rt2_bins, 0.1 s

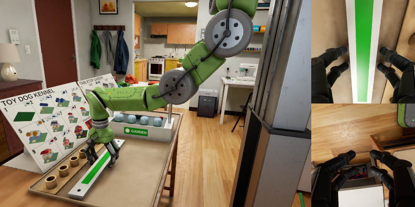R 163 -708 240, 0 0 -100, 13 99 0, 26, tips 18 -21 146, 18 21 146, -18 21 147, -18 -21 146. L 489 123 21, -1 0 -100, 100 5 -1, 60, tips 19 38 147, 18 -38 146, -18 -38 147, -18 38 147. Base. Camera 146 677 453, 23 -93 -29, -97 -25 3

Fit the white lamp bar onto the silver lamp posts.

0 128 128 128 128 128 128 202 128 128 128 128 128 128 128 128 128 128 128 128 128 128 128 128 128 128 147 128 123 128 128 132 128 128 133 128 128 123 128 128 128 128
